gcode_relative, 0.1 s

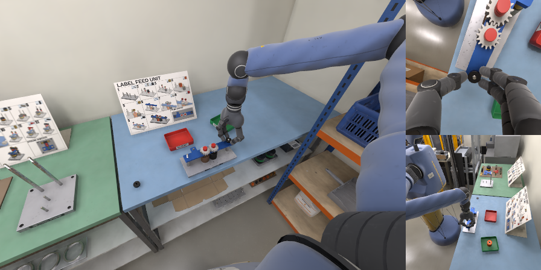R 626 -330 105, 0 0 -100, 91 43 0, 24, tips 0 -24 176, 15 22 178, -15 22 178. Base. Camera 134 -33 674, 68 -22 -70, -32 -95 0

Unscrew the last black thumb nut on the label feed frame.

G91 G1 X0.0 Y0.0 Z-0.6 A0.1 B0.1 C1.5 S6.0
